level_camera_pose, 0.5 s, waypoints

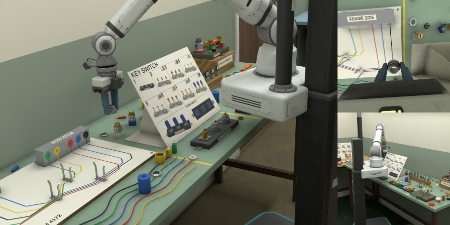R -225 519 1448, 0 100 1, 51 -1 86, 36. Base. Camera 683, -2 35 94, 100 6 0
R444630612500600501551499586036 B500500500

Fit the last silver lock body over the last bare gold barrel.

R479630605500600500550500587026
